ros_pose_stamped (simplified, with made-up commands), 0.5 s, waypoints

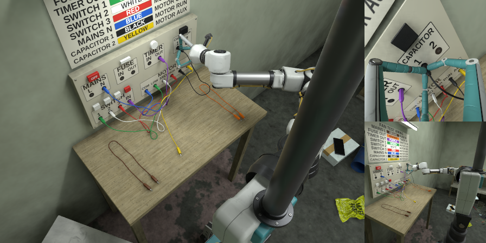R 748 -367 249, 92 -8 -38, -39 -21 -90, 5, tips 0 -2 163, 11 5 167, -11 6 167. Base. Camera -17 295 1036, 44 -41 -80, -66 -75 1
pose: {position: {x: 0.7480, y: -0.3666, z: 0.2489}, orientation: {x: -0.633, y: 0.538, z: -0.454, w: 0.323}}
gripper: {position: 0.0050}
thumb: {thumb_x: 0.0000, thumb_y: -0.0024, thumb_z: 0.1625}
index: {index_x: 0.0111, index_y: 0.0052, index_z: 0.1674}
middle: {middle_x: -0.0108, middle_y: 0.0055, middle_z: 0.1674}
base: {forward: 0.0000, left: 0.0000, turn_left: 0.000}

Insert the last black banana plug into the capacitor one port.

pose: {position: {x: 0.7518, y: -0.3659, z: 0.2488}, orientation: {x: -0.633, y: 0.538, z: -0.454, w: 0.323}}
gripper: {position: 0.0000}
thumb: {thumb_x: 0.0000, thumb_y: 0.0007, thumb_z: 0.1614}
index: {index_x: -0.0049, index_y: -0.0009, index_z: 0.1575}
middle: {middle_x: 0.0052, middle_y: -0.0009, middle_z: 0.1584}
